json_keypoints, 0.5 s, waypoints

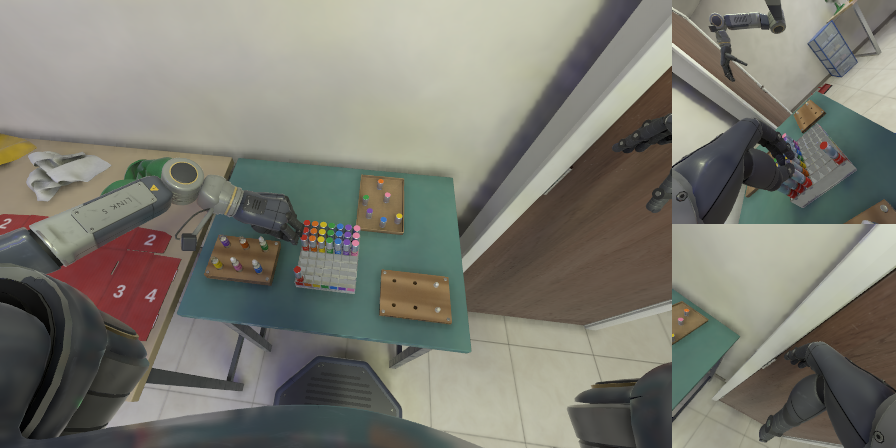R 451 -420 1211, 0 0 -100, 100 0 0, 96, tips 15 -12 123, 21 106 124, 4 106 125, -13 107 122, -28 104 102. L 391 141 993, 8 -36 -93, 8 93 -36, 2, tips 15 -37 124, 24 -54 125, 6 -53 125, -10 -42 56, -22 -42 51. Base. Head 7 59. Camera 100 8 1555, 51 6 -86, 12 -99 0
{"right": {"points": [451.4, -420.1, 1330.8, 393.2, -419.9, 1210.9, 509.2, -419.8, 1210.6], "thumb": [14.9, -12.0, 123.1], "index": [21.1, 105.6, 124.2], "middle": [3.9, 106.3, 125.3], "ring": [-12.5, 106.7, 121.6], "little": [-28.1, 104.4, 102.2]}, "left": {"points": [381.1, 184.7, 1104.1, 391.5, 151.2, 988.8, 389.7, 131.2, 996.5], "thumb": [15.5, -37.3, 123.8], "index": [24.0, -54.4, 125.1], "middle": [5.9, -53.4, 124.9], "ring": [-10.0, -42.0, 56.1], "little": [-22.0, -42.1, 51.1]}, "base": [0.0, 0.0, 0.000], "head": [0.118, 1.028]}

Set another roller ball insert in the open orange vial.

{"right": {"points": [451.7, -420.3, 1330.5, 393.5, -420.1, 1210.6, 509.5, -420.1, 1210.5]}, "left": {"points": [389.4, 319.5, 1085.1, 400.4, 269.2, 976.3, 403.1, 252.1, 986.3], "thumb": [16.4, -47.8, 120.4], "index": [22.3, -48.8, 123.0], "middle": [5.3, -48.4, 122.3], "ring": [-10.1, -42.2, 56.0], "little": [-21.3, -41.3, 51.4]}, "base": [-0.3, 0.1, 0.000], "head": [0.104, 1.015]}
